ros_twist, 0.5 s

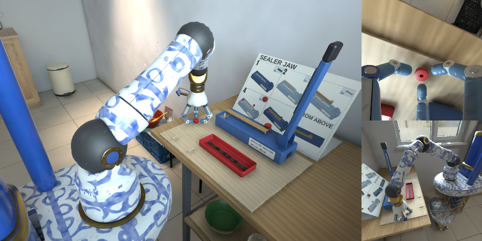R 548 257 779, -1 0 -100, 99 -15 -1, 38, tips 0 -27 133, 23 13 133, -23 14 133. Base. Camera -44 -425 1355, 50 68 -54, 80 -60 -1

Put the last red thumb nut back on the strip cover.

twist: {linear: {x: 0.000, y: 0.000, z: 0.000}, angular: {x: 0.00, y: 0.00, z: 0.00}}
gripper: {position: 0.028}
thumb: {thumb_x: 0.000, thumb_y: 0.008, thumb_z: -0.001}
index: {index_x: -0.009, index_y: -0.006, index_z: -0.002}
middle: {middle_x: 0.008, middle_y: -0.008, middle_z: -0.002}
cmd_vel: {linear: {x: 0.000, y: 0.000}, angular: {z: 0.000}}
